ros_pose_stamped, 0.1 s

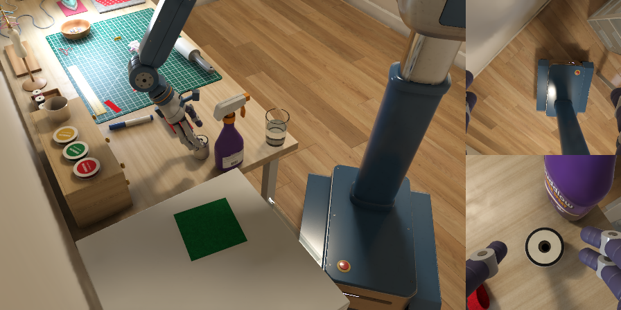R 250 -589 83, -14 48 -87, 96 28 -1, 70, tips 0 -44 145, 12 43 147, -12 43 146. L 546 225 486, 0 0 -100, 0 -100 0, 126, tips 0 75 145, 12 -74 147, -12 -74 147. Camera 1030 -306 859, -67 -16 -72, -23 97 0
right_pose: {position: {x: 0.2497, y: -0.5894, z: 0.0826}, orientation: {x: -0.581, y: -0.771, z: -0.153, w: 0.208}}
right_gripper: {position: 0.0697}
right_thumb: {thumb_x: 0.0000, thumb_y: -0.0440, thumb_z: 0.1455}
right_index: {index_x: 0.0115, index_y: 0.0430, index_z: 0.1466}
right_middle: {middle_x: -0.0115, middle_y: 0.0425, middle_z: 0.1464}
left_pose: {position: {x: 0.5457, y: 0.2252, z: 0.4862}, orientation: {x: 1.000, y: 0.000, z: -0.001, w: 0.000}}
left_gripper: {position: 0.1261}
left_thumb: {thumb_x: 0.0000, thumb_y: 0.0752, thumb_z: 0.1454}
left_index: {index_x: 0.0115, index_y: -0.0741, index_z: 0.1465}
left_middle: {middle_x: -0.0115, middle_y: -0.0741, middle_z: 0.1465}

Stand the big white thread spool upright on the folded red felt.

right_pose: {position: {x: 0.2483, y: -0.5894, z: 0.0648}, orientation: {x: -0.581, y: -0.775, z: -0.151, w: 0.199}}
right_gripper: {position: 0.0702}
right_thumb: {thumb_x: 0.0000, thumb_y: -0.0443, thumb_z: 0.1455}
right_index: {index_x: 0.0115, index_y: 0.0434, index_z: 0.1463}
right_middle: {middle_x: -0.0115, middle_y: 0.0428, middle_z: 0.1462}
left_pose: {position: {x: 0.5460, y: 0.2251, z: 0.4861}, orientation: {x: 1.000, y: 0.000, z: -0.001, w: 0.000}}
